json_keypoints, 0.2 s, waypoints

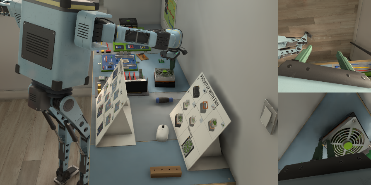R 552 -415 77, 1 0 -100, -99 -13 -1, 14. L 241 419 263, 0 1 -100, 91 41 1, 82. Base. Camera -1086 -1296 1021, 70 49 -53, 58 -81 2
{"right": {"points": [551.0, -414.6, 196.9, 569.2, -412.4, 77.1, 535.5, -416.7, 76.7]}, "left": {"points": [240.3, 417.6, 383.4, 287.5, 440.0, 263.9, 194.1, 398.4, 262.9]}, "base": [0.0, 0.0, 0.000]}

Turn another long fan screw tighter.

{"right": {"points": [549.8, -414.6, 187.9, 559.7, -415.5, 67.9, 539.7, -414.4, 67.9]}, "left": {"points": [240.4, 417.6, 382.9, 287.5, 440.0, 263.4, 194.1, 398.4, 262.5]}}
